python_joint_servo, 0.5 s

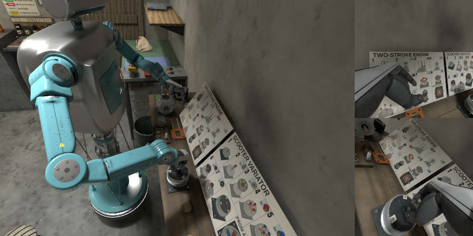R joints 39 56 -58 100 62 -44 -3, 461 -257 127, 0 -1 -100, 77 64 -1, 12, tips 15 27 124, 16 66 126, 7 44 64. L joints 19 43 -42 127 16 -53 94, 432 90 231, 19 -72 -67, -97 -25 0, 15, tips 15 -26 124, 15 -69 125, 6 -44 74. Torso joints 444. Base. Camera 445 -732 836, -1 75 -66, 100 6 6
right.servo_j([0.681, 0.986, -1.007, 1.737, 1.090, -0.759, -0.053])
right.gripper.move(0.012)
right.move_thumb(0.015, 0.027, 0.124)
right.move_index(0.016, 0.066, 0.126)
right.move_middle(0.007, 0.044, 0.064)
left.servo_j([0.325, 0.742, -0.740, 2.217, 0.273, -0.916, 1.633])
left.gripper.move(0.015)
left.move_thumb(0.015, -0.026, 0.124)
left.move_index(0.015, -0.069, 0.125)
left.move_middle(0.006, -0.044, 0.074)
torso.move(0.444)
base.move(0.000, 0.000, 0.000)

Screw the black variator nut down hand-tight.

right.servo_j([0.873, 0.800, -1.035, 1.282, 1.746, -1.194, -1.347])
right.move_thumb(0.015, 0.027, 0.125)
right.move_middle(0.006, 0.043, 0.071)
left.servo_j([0.325, 0.743, -0.740, 2.216, 0.275, -0.916, 1.632])
left.move_index(0.015, -0.068, 0.125)
left.move_middle(0.006, -0.043, 0.073)
